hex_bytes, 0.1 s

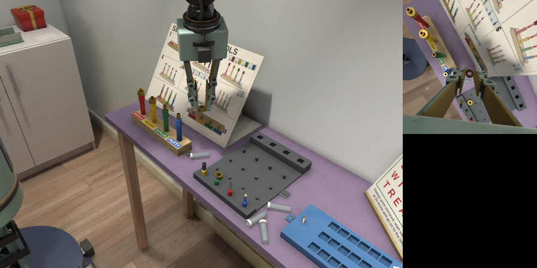R 5 488 816, 1 99 14, 99 -3 12, 23. Camera 637, 1 59 80, 100 -1 0

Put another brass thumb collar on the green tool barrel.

8787057E581B7FE737FF5
